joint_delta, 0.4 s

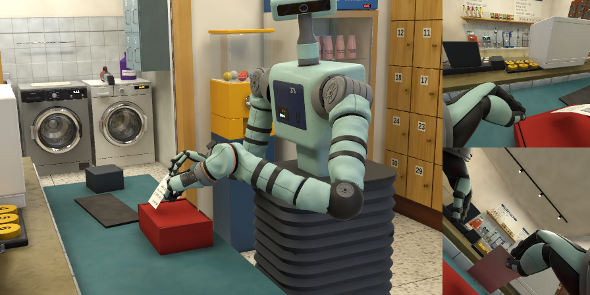R joints 13 11 -49 120 -44 -70 81, 449 -31 178, 82 1 -57, 57 1 82, 0, tips 13 34 104, 18 42 105, 4 43 105. L joints 28 43 -27 117 58 -64 89, 494 108 159, 6 -71 -71, -100 -9 0, 0, tips 12 -34 104, 18 -42 106, 4 -41 105. Torso joints 263. Base. Camera 874 1444 588, -35 -91 -21, -93 37 -2

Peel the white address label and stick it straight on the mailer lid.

R516457482459485485507500t501509497i499495498m500498499 L501500500501500499501501t500496499i500503499m500501500
